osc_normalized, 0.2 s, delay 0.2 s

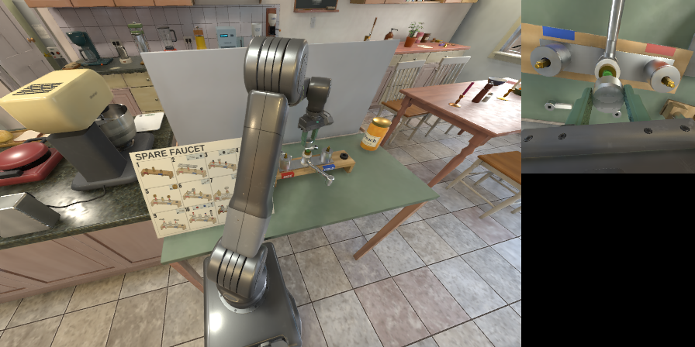R 492 -382 202, 0 -1 -100, -24 97 0, 42. Base. Head -14 46. Camera -90 -21 662, 68 -16 -72, -24 -97 0

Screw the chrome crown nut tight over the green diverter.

[-0.029, -0.012, -0.041, 0.007, 0.000, 0.000, 0.41, 0.000, 0.000, 0.000, 0.000, 0.000]
